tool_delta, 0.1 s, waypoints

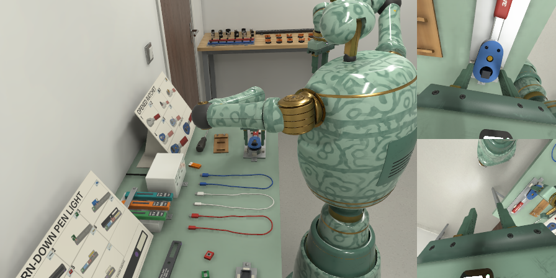R 403 555 1401, 0 100 0, -80 0 -60, 46. L 130 825 1307, 0 100 0, 99 0 -14, 57. Base. Camera 875, -4 52 85, 100 8 0

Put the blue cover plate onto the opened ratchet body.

R500500500500500500500 L500500503500500500490 B500500500
